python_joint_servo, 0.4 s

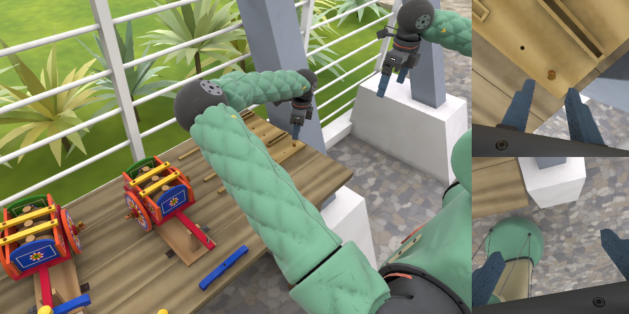R joints 128 86 -96 134 -65 110 -127, 450 -439 302, 0 0 -100, 0 -100 0, 110. L joints 107 -3 -109 88 -72 71 115, 672 -301 66, 0 0 -100, 50 -86 0, 36. Torso joints 554. Base. Camera 103 526 833, 54 -50 -67, -68 -73 0
right.servo_j([2.228, 1.497, -1.670, 2.339, -1.139, 1.928, -2.224])
right.gripper.move(0.110)
left.servo_j([1.872, -0.057, -1.910, 1.535, -1.250, 1.235, 2.015])
left.gripper.move(0.036)
torso.move(0.554)
base.move(0.000, 0.000, 0.000)

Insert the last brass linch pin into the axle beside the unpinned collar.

right.servo_j([2.227, 1.498, -1.670, 2.338, -1.140, 1.928, -2.226])
left.servo_j([1.859, -0.063, -1.921, 1.530, -1.260, 1.223, 2.017])
